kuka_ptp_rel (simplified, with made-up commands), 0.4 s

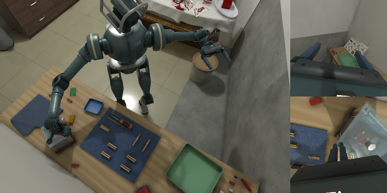R joints 53 55 -34 65 -119 101 18, 505 -508 145, 1 0 -100, -36 -93 -1, 8. L joints -14 77 57 128 56 -64 -143, 441 451 523, 98 16 -13, 16 -99 1, 110. Torso joints 410. Base. Camera 965 -102 1308, -47 12 -88, 23 97 1

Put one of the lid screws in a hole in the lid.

R: PTP_REL {A1 -2.38, A2 -2.85, A3 6.75, A4 -0.18, A5 -5.48, A6 2.62, A7 48.17}
R: GRIP(0.0)
L: PTP_REL {A1 -0.05, A2 -0.08, A3 -0.05, A4 0.03, A5 -0.08, A6 0.06, A7 -0.01}
